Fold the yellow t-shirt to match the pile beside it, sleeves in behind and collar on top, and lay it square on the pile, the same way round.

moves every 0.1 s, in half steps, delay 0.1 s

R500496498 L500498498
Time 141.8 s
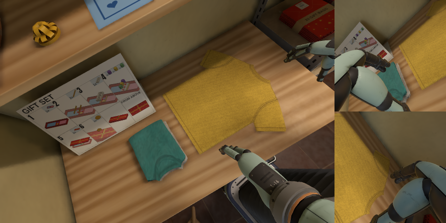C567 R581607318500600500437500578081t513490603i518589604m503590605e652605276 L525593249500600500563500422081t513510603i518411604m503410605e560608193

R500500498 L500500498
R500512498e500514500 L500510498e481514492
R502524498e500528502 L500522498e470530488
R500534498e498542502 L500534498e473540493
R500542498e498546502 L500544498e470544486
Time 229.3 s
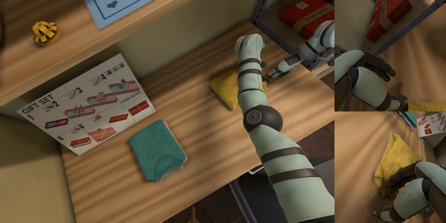C567 R591654341497600499404496473036t513515604i518564605m504564605e676622314 L574654370509599510434514426036t513485604i518436605m503436605e546607277

R508482499500506500500 L507482495505496497500
R506482499 L505480497505498497500
R504482499500504500500 L503484496503498496500
R502484498500504500500 L503486496503498496500
L501490494
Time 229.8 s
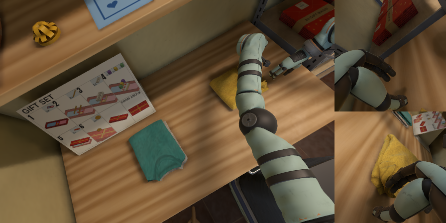C567 R592651341496600499403496477036t513515604i518564605m504564605e678620314 L575651370511598513436517425036t513485604i518436605m503436605e543609276

hold
R500496498
hold
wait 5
R499488496502508500500 L497486493
R497478493502516502500 L493476493
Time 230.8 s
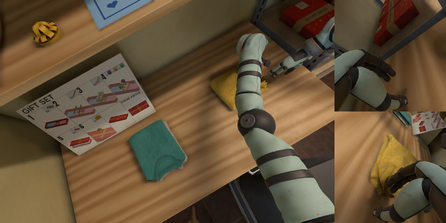C567 R592650341496600499402496479036t513515604i518564605m504564605e679620314 L575650370511598514436518425036t513485604i518436605m503436605e542609276

R494472491499522504500e507502497 L491470492498502502500
R492472490499526504500e504502499 L490470490
R492474490500528502500e506500499 L488472490
R490478488502530502500 L486476487498502500500
R486482487501532504500 L483480485498504502500
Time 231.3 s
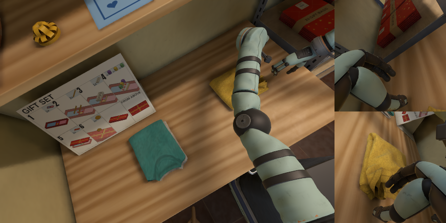C567 R590643339493600501401493507036t513515604i518564605m504564605e682619314 L572643368510599512434515426036t513485604i518436605m503436605e538607276

R483486485501534504500 L479484484
R481488482501534504500 L477488483500504500500
R479488482501534504500 L475488481
R479490482501532504500 L473490479500502500500
R477492481501530504500 L472492476498504502500e474498489
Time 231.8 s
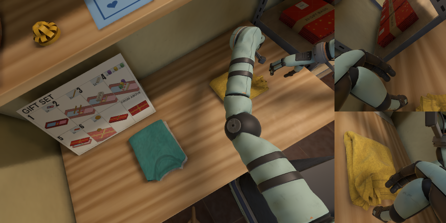C567 R584641335490599505408489538036t513515604i518564605m504564605e680621314 L565641364510599511432515428036t513485604i518436605m503436605e531609273

R477494481501530504500 L471492478
R479494484502528502500 L473494479500502500500
R479494484502522502500 L477496480500502500500
R482496487502518502500 L481496484
R492498490 L490496490
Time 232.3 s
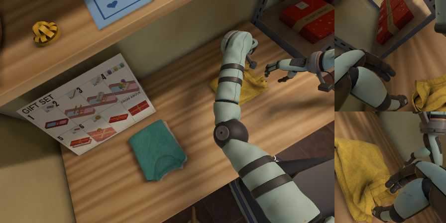C567 R579640332489599508419486557036t513515604i518564605m504564605e673624313 L558640360509599511431514429036t513485604i518436605m503436605e524610269

R499496496502502500500
R500496498
R500498498500500500500
L501496496
hold
hold
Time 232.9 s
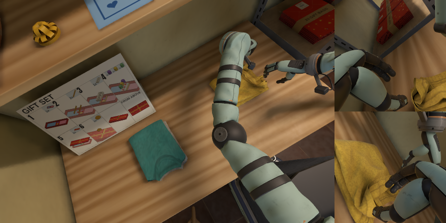C567 R578640331489599508419486558036t513515604i518564605m504564605e673624313 L558640359509599510431514429036t513485604i518436605m503436605e524610269

R502498498
hold
hold
hold
R500496498 B499503499
B497514495
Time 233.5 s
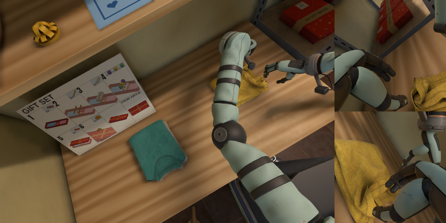C567 R579641332489599508419486558036t513515604i518564605m504564605e673624312 L558640359509599510431514429036t513485604i518436605m503436605e523610269

B495528490
B493540485
B491550482
B490555481
L500496498500502500500 B490555480
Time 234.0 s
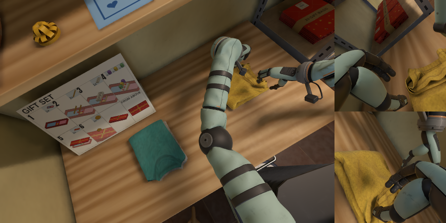C567 R565640321489599509423486562036t513515604i518564605m504564605e658624297 L546640350510599510427514433036t513485604i518436605m503436605e507610262

B491551481
B493543485
B495532489
B497517494
hold
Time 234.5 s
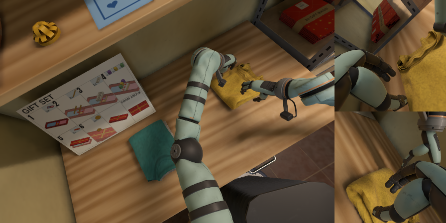C567 R552640314491599510426486566036t513515604i518564605m504564605e646624285 L535640344511599509423514438036t513485604i518436605m503436605e493610258

hold
hold
hold
hold
hold
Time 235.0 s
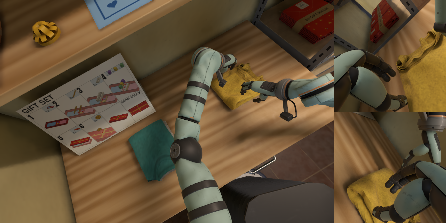C567 R554640314490599509426486566036t513515604i518564605m504564605e645624285 L536640344511599509423514438036t513485604i518436605m503436605e493610258

hold
hold
hold
hold
R496498497500506500500m500501500 L496498497t500497500i500502500
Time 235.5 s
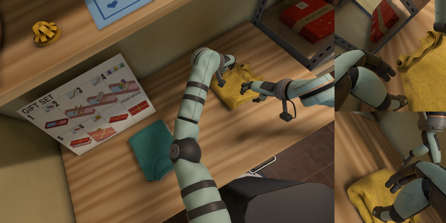C567 R554640314490599510426486566036t513515604i518564605m504564605e645624285 L536640344510599509423514438036t513485604i518436605m503436605e493610258

R493498497500512500500 L493498495t501487498i500509499m500504500
R491498496500516500500 L491498492500502500500t500497500i500503500m500501500
R489498496500518500500 L489500494t501486497i500510498m500505499
R488498498500520500500 L489500494t500505501i500496500m500500501
R488500498502522498500 L489500494500502500500
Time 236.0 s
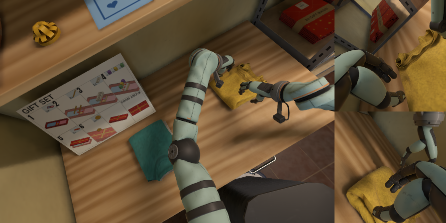C567 R552641314491599510436486575037t513515604i518564605m504564605e640625285 L534641343511599509422514438021t513476603i518444605m503439604e491611257

R488500498502524498500 L489502494i500494501
R487500495500526500500 L489502494
R487502495500526500500 L489502494500502500500
R488504498500526500500 L487504494
R488504498502528500500 L487504494500502500500m500500499
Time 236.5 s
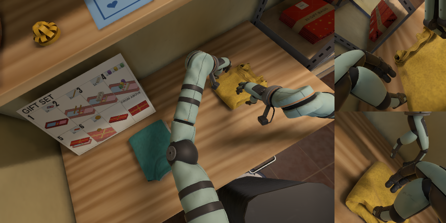C567 R548642314494599512458487590037t513515604i518564605m504565605e631628283 L531642343511599508421514440032t513483604i518439605m503438606e490611256

R487504495502528500500 L489504492
R486504497500530500500 L491504492500502500500
R488504498500530500500 L491504494
R489506496500528498500 L491506494500502498500
R488506498502530498500 L491506494
